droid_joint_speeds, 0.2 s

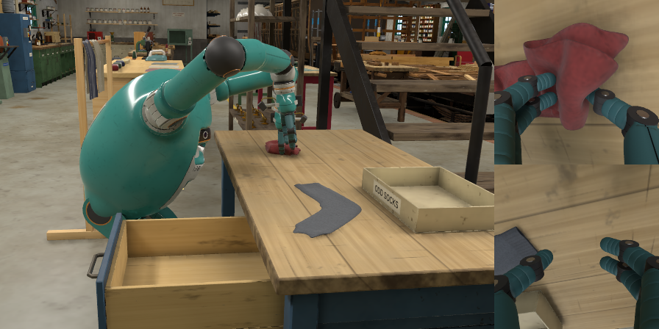R joints 153 78 -100 124 -70 77 157, 448 -155 929, 16 4 -99, -11 99 3, 51, tips 0 -35 145, 12 33 146, -12 33 146. L joints 128 58 -81 122 -79 99 0, 410 127 842, 1 26 -97, -3 -97 -26, 28, tips 0 16 146, 12 -30 147, -12 -29 147. Torso joints 319. Base. Camera 484 -1645 1240, -11 96 -25, 99 12 2

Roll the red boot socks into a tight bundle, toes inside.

[0.00, 0.00, 0.00, 0.00, 0.00, 0.00, 0.00, 0.60, 0.000, 0.000, 0.000, 0.000, 0.000, 0.000, 0.000, 0.000, 0.000, 0.00, 0.00, 0.00, 0.00, 0.00, 0.00, 0.00, 0.91, 0.000, -0.012, 0.005, 0.000, -0.008, 0.000, 0.000, -0.008, 0.003, 0.000, 0.000, 0.000, 0.00]
